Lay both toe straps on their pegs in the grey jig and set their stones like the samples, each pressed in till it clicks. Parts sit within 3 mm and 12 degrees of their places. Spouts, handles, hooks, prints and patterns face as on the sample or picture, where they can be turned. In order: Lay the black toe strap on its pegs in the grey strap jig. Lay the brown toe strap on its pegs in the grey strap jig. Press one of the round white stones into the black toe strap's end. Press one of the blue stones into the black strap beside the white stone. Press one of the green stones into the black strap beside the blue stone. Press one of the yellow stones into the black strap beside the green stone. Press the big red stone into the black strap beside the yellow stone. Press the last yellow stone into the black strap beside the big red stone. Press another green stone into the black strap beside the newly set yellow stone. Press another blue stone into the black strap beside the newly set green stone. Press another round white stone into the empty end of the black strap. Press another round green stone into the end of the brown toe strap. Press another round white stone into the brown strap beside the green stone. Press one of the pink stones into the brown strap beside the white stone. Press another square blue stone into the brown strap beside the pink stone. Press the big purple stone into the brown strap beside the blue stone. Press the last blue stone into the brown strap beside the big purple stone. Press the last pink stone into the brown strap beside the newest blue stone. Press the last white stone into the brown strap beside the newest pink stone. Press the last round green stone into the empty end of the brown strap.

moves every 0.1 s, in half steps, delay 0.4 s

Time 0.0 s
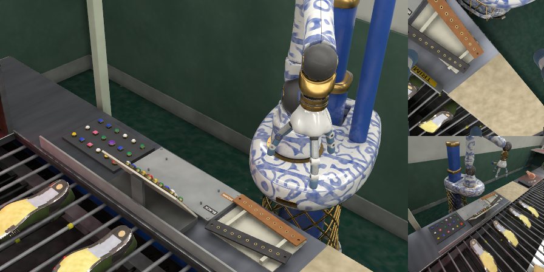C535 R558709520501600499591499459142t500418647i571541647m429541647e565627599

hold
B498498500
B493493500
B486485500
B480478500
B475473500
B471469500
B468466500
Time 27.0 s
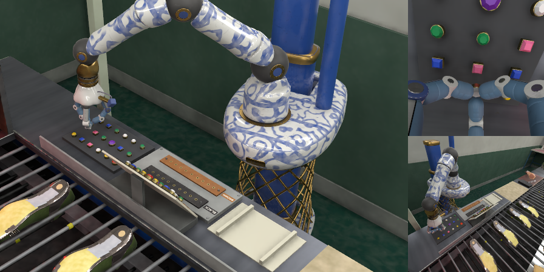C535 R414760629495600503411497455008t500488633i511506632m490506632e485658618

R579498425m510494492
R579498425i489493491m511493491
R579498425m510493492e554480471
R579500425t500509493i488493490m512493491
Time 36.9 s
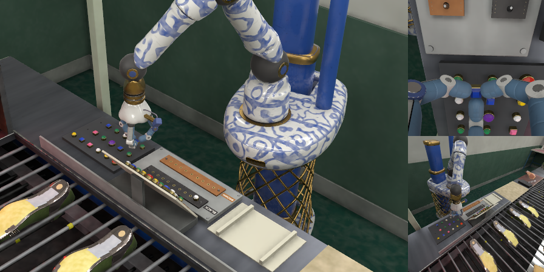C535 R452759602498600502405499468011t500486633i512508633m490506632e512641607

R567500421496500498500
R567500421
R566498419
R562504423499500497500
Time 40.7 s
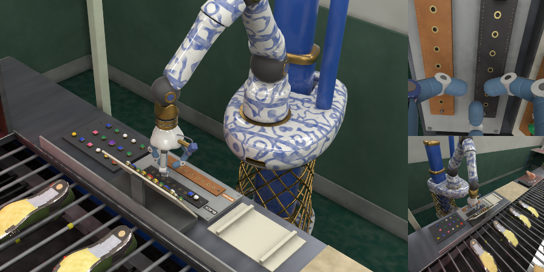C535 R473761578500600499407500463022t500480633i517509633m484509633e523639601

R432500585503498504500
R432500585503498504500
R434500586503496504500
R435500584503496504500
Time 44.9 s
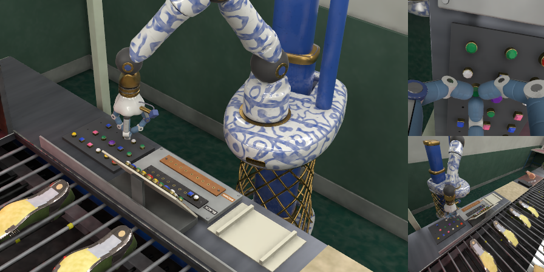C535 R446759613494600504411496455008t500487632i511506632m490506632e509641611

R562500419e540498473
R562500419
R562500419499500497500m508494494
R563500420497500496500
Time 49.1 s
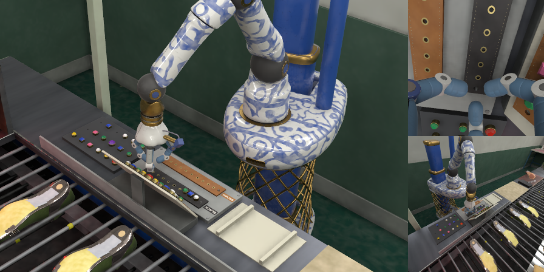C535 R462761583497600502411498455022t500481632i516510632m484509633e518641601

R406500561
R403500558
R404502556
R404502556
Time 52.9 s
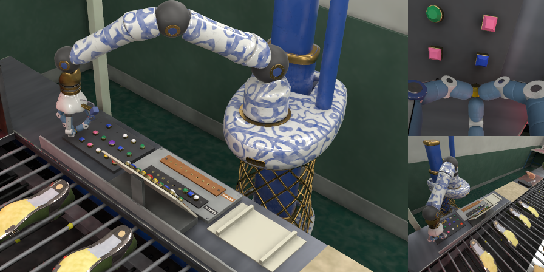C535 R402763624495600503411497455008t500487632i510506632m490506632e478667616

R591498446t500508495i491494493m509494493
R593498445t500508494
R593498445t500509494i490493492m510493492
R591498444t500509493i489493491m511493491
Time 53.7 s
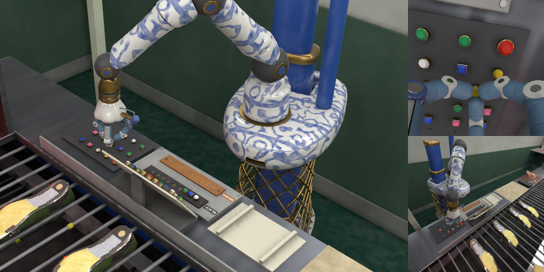C535 R435759604496600502411497455008t500487633i510506632m490506633e502647606

R577500428
R577498428
R578500427i492494493
R577500428
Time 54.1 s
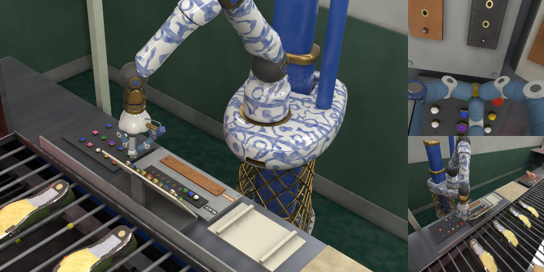C535 R453759590496600502410497456008t500487633i510506632m490506633e514642603

R568506437
R556510449499500497500
R540512464
R525508476
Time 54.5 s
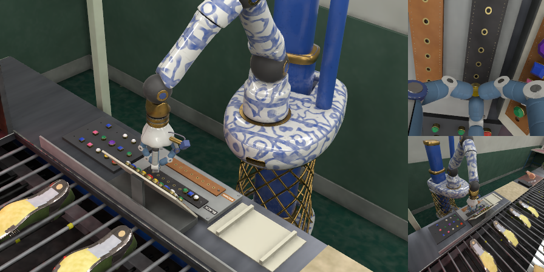C535 R470759574497600502410498456008t500487633i510506632m490506633e524640599

R511504490
hold
hold
hold
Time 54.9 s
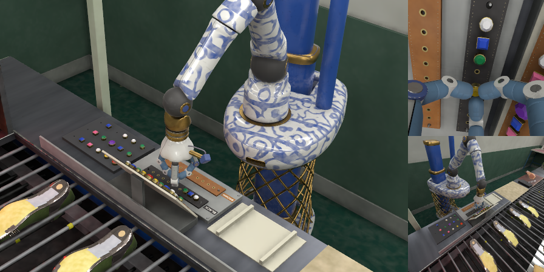C535 R482760563498600502410499456008t500487633i510506632m490506633e530640595

R500508500
R499514502
R499516502
R500514500m507493494
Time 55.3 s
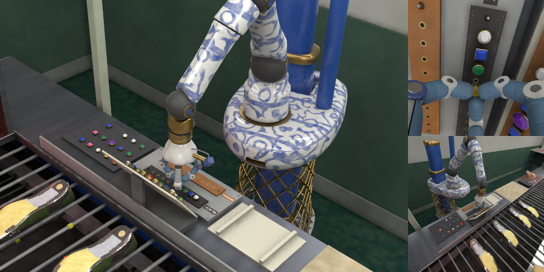C535 R484761561498600501410499456008t500487633i510506632m490506633e530641595

R500518500
R500520500
R500516500t500508495i492493494m508493494
Rt500509494i491492493m509492493
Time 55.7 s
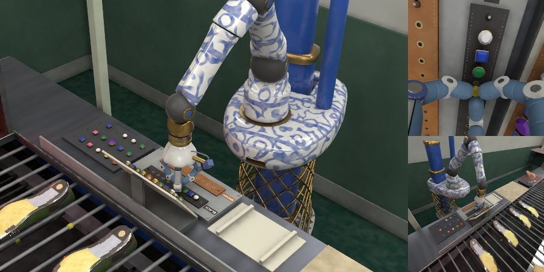C535 R484764562498600501410499456008t500487633i510506632m490506633e529642593

Rt500510495i488493492m513493491
Rt500510494i488493491m513492490
R501512503t500508496i490494493m510494493
R501506503t500503499i497498498m504498498
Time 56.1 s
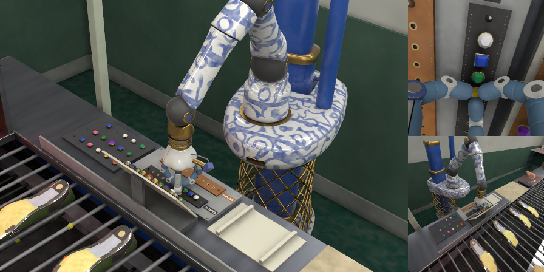C535 R484766561498600501410499456008t500487632i510506631m490506632e528643592

R503496504t500499500i501500500m499500500
R504486506t500498500
R503476508t500497500i502501500m498501500
R490478515t500496500i502501500m497502500
R475486524t500493500i506504500m493504500
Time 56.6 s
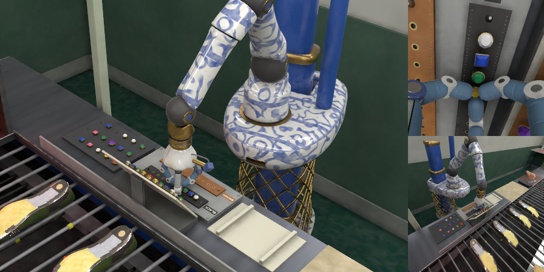C535 R484766561498600501410499455008t500487632i510506632m490506632e528642592

R455494538501500503500t500494501i507504501m493504501
R439496553
R427498564501500503500
R420498570504500502500
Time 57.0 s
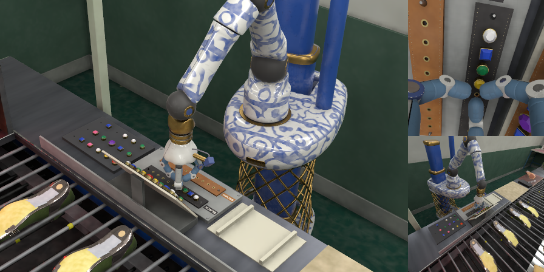C535 R484762563498600501410499456012t500484632i512507632m488507632e529640595

R418500574504500502500
R417502575e456514512
R414500572501500503500
R416500564
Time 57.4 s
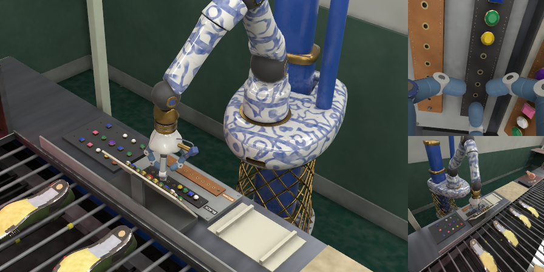C535 R471761574497600502411498455026t500479633i518511633m482510633e523640599

R420500532503500504500
R428502498
R450502480502500505500
R470500483
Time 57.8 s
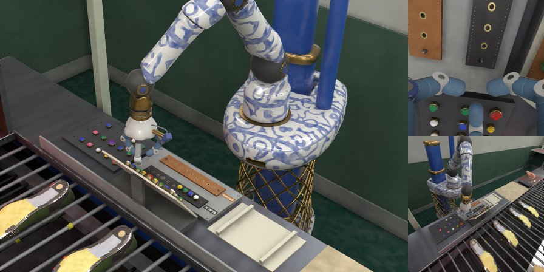C535 R453761590496600503411498455027t500478633i519511633m482511633e513643602

R487498489
hold
hold
hold
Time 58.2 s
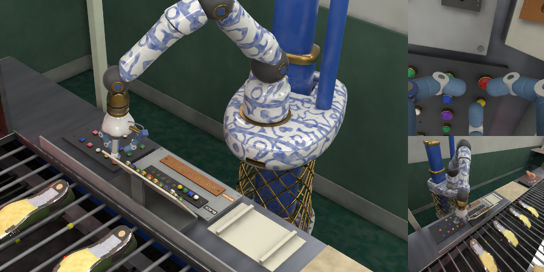C535 R438761593494600505411497455027t500478633i519511633m482511633e505649600

R499518497
R497536496
R497534496
R501522498
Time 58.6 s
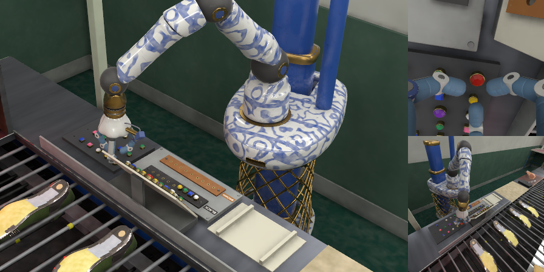C535 R436761592493600505411496455027t500478633i519511633m482511633e504650600

R502510501
hold
hold
hold
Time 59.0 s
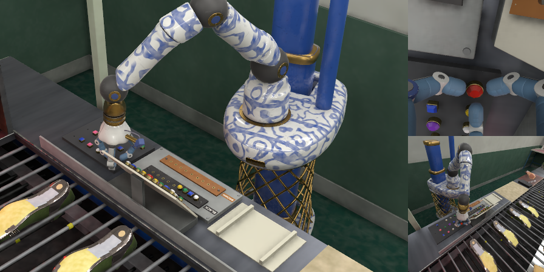C535 R436767591493600505411496455027t500478633i519511633m482511633e502652598

Rt500506500i496497500m504497500
hold
Ri496497500m505497500
Rt500504500i495498500m505498500
Rt500499500i495498500m501500500
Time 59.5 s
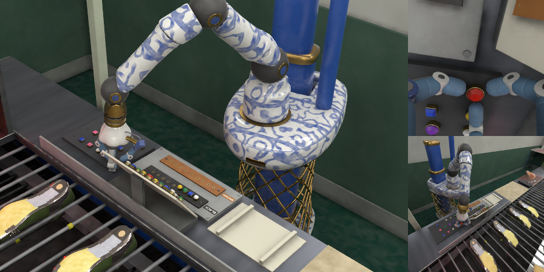C535 R436768591493600505411496455027t500479633i519511633m482511633e501653598

Ri499500499m501499499
Rt500503497i495497496m506496495
Rt500507495i492495493m511494492
R500492500t500508496
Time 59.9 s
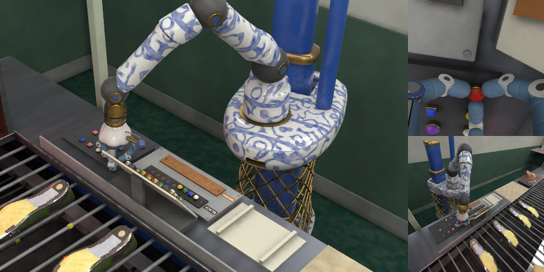C535 R436768591493600505411496455016t500484633i514508633m486508633e501653598

R500480500t500507496m510495494
R506470505i491495494
R518466513m509495494
R538468518499500497500
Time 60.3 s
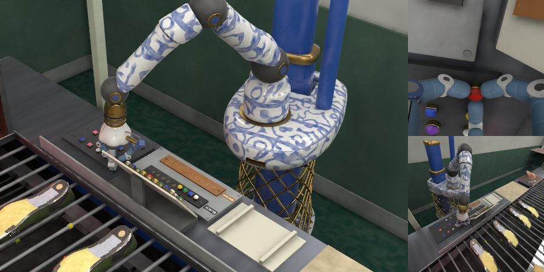C535 R436768591493600505411496455015t500484632i513507632m487507632e501653598

R557476516
R570484498m509494494
R575492465
R576498439499500497500t500508495i490494493m510493493
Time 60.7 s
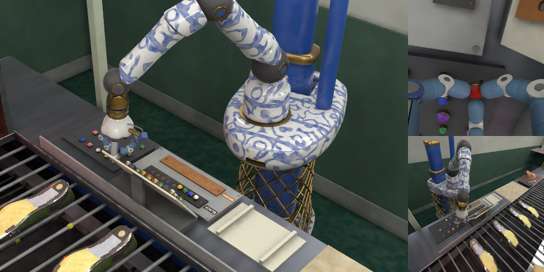C535 R439761593493600504411496455014t500484632i513507632m487507632e505649600

R576500430i491495494m509494494
R576500430499500497500t500507495i492495494m508495494
R576500430499500497500
R569502436499500497500m508494494
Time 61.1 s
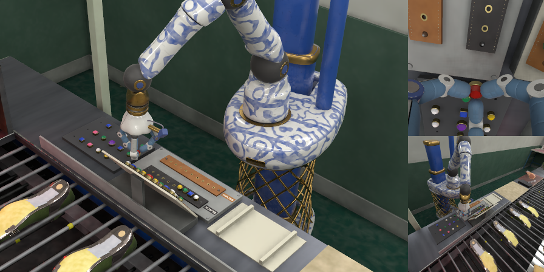C535 R454759589494600504411496455014t500484632i513507632m487507632e514642603

R560506445499500497500
R547508458497500496500
R531506473
R516502485499500497500
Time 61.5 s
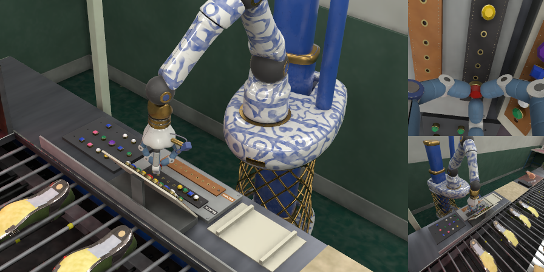C535 R470759574495600503411497455014t500484632i513507632m487507632e524640599

hold
R501500498
hold
hold
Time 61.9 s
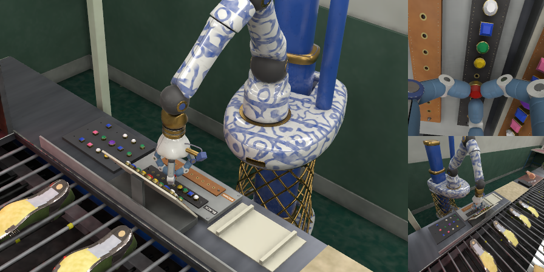C535 R479760566497600502411498455014t500484632i513507632m487507633e528640596

R500510500
R500520500
R500520500
R500516500
R500518500
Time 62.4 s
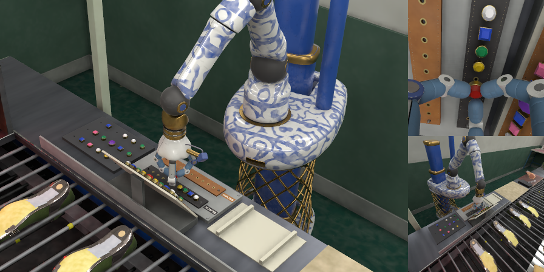C535 R480761565497600502411498455014t500484632i513507632m487507633e528640596

R500522500
R499516502
Ri490495494m511494493
Rt500508496i489494493m512494492
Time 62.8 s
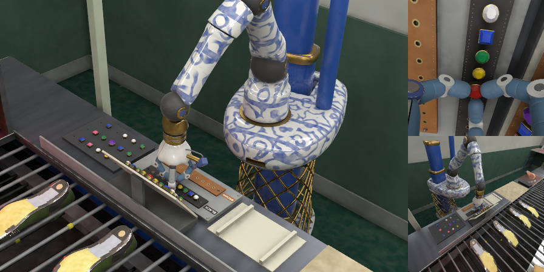C535 R480765565497600502411499455014t500484632i513507632m487507633e527642594

Rt500509495i487493492m513493491
Rt500507497i490495495m510494494
R501504503t500502499i496498498m504498498
R503496504t500499500i501500500m499500500
R504486506t500498500i501501500m499501500
R503476508i501501500m498501500
R492478512t500499500
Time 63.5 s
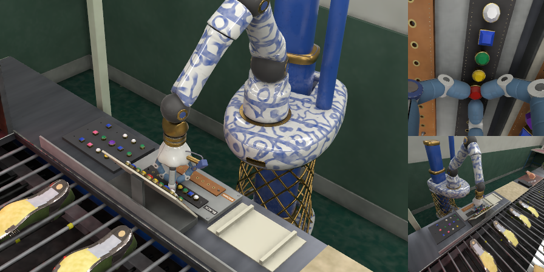C535 R480766565497600502411498455015t500484631i513507631m487507631e526643593

R479486521t500499501i501501501m498501501
R461492535501500503500i502501501m498501501
R450494545t500499501
R438498555e471504506
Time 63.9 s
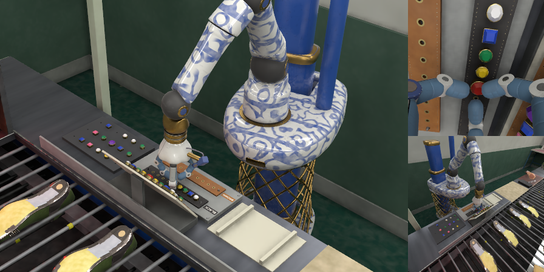C535 R480763566497600502411498455017t500482631i514508631m486508632e528641595

R431500560502500501500m499501500e464508505
R428500561
R429500564
R427500563501500503500
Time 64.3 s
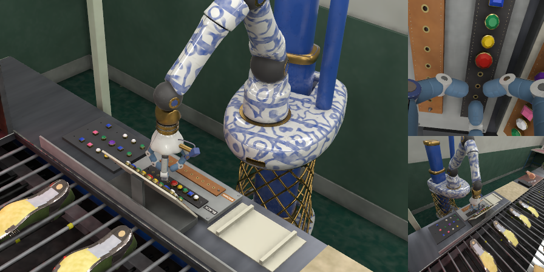C535 R473761573496600502411497455020t500482632i516509632m484509633e525640598

R427502558
R420502546
R415500532501500503500
R421500517
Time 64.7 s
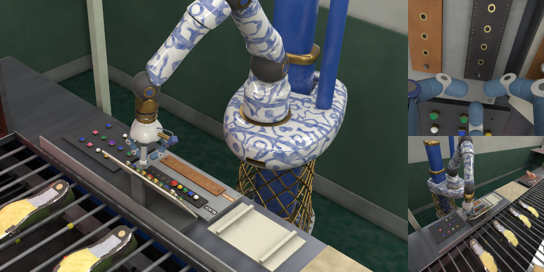C535 R458761586496600503411498455021t500481632i516509632m483509633e516642601

R433500505501500503500
R451500501503500504500
R470500499
R487500500
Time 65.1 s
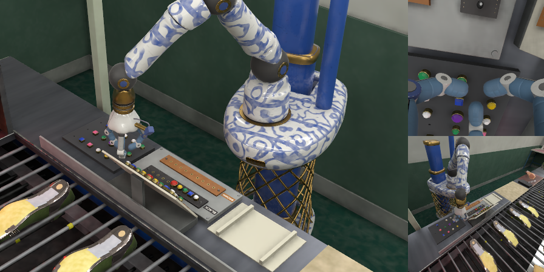C535 R440761597495600504411497455022t500481632i516509632m483510633e505647603

hold
hold
hold
hold
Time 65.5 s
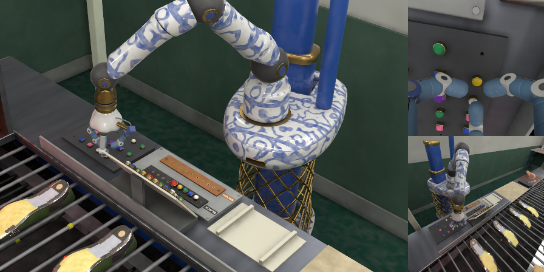C535 R429761598494600505411497455022t500481632i516509632m483510633e499652602

R503518499
R504534500
R502534501
R500522500
R500510500
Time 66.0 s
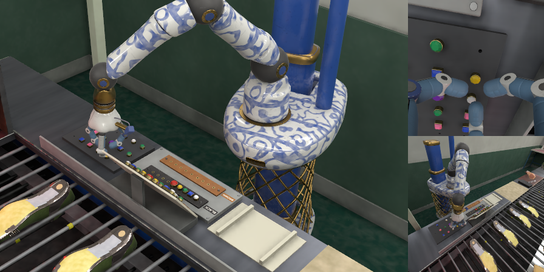C535 R429761598493600505411496455022t500481632i516509632m483510633e499652602

hold
hold
hold
Rt500505500i496498500m504498500
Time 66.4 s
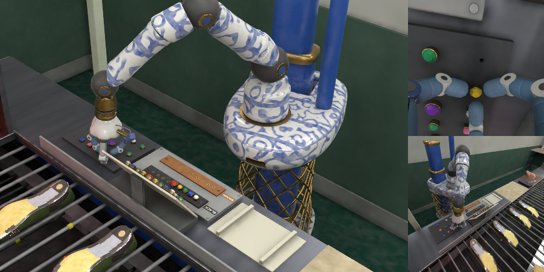C535 R429767598493600505411496455022t500481632i516509632m483510633e496655601

hold
Ri496498500m504498500
Rt500504500i496498500m504497500
Rt500504500i496498500m504497500
Ri496498500m504497500
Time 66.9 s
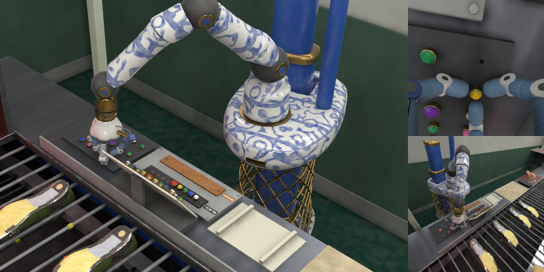C535 R429768598493600505411496455018t500483632i515508632m485509633e496655601

Rt500500499i498499499m502499498
Rt500502498i496498497m505497496
R500494500i496498496
R499482502
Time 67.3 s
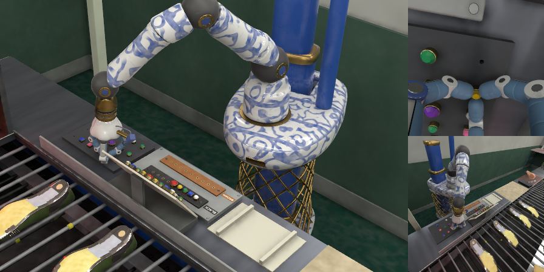C535 R429767598493600505411496455009t500488633i511506633m488507633e496655601

R508470502t500503498i496498497
R522466500t500504497i495497496m505497496
R544470497498500499500m506497496
R564478496t500505496i494496495m507496495
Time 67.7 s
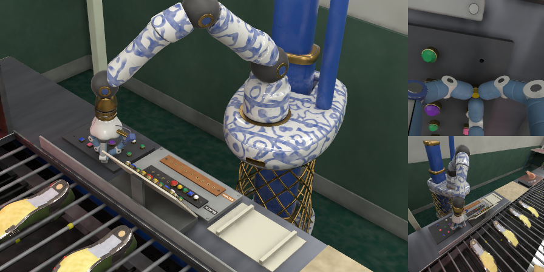C535 R429766598493600505411496455008t500487632i510506632m489506632e497654601

R579486485499500497500
R585494468t500506496i492495495m508495494
R584498450t500507496i492495494m509495494
R581500437499500497500t500507495i491495493m509495493
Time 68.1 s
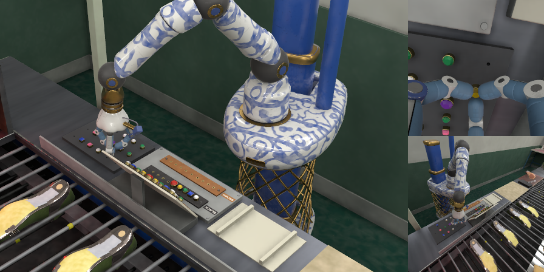C535 R436760597493600504411496455008t500488632i510506632m489506632e502649603

R577500433t500507496i492495494m509495494
R575500432500500496500
R569502436
R561506443499500497500
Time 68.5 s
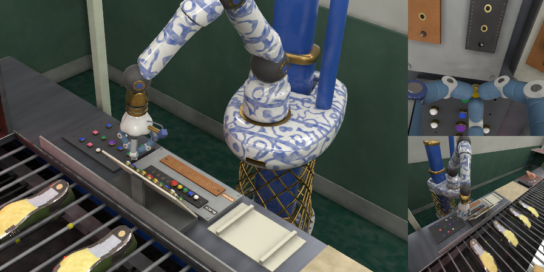C535 R454759589494600504411496455008t500488632i510506632m489506632e514642603

R548508456
R531508473497500496500
R516506485
hold
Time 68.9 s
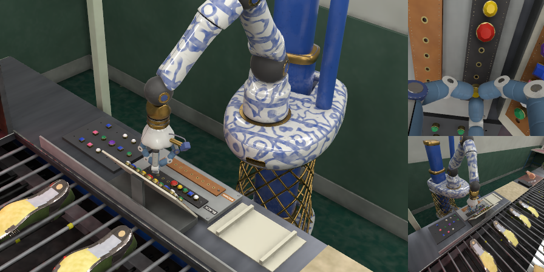C535 R469760575496600503411498455008t500488632i511506632m489506633e523640599

R501500498
hold
hold
R500508500
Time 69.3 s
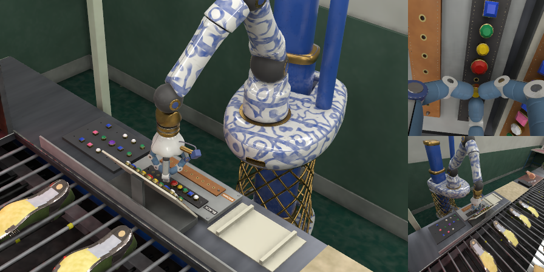C535 R476761569497600502411499455008t500488632i511506632m489506633e525640597

R500516500
R500516500
R500514500
R502518501
R502522501e496510485
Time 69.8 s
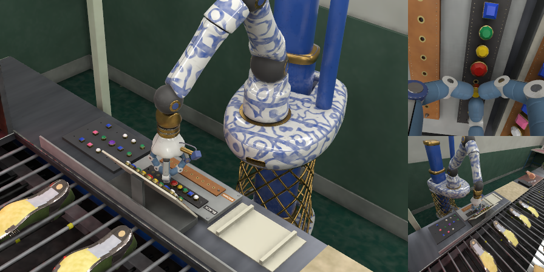C535 R476762569497600502411499455008t500488632i511506632m489506633e525641596

R500516500
R500514500t500507495i490494493m509493493
Rt500508495i489494492m512493492
R500512500500500500500t500509494i487493491m513492490
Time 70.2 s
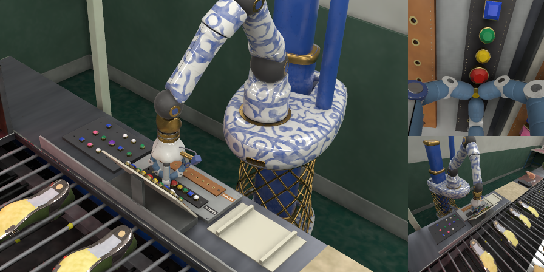C535 R476766569497600502411499455009t500488632i511506632m489506632e524642595

hold
R500510500t500507496i490495493m510494493
R501504503t500502499i496498498m504498498
R503496504t500499500i501500500m500500501
R505484504t500498500i501501500m499501500
R503476508t500497500i502501500m498501500
R490476515t500495501i504502500m495502500
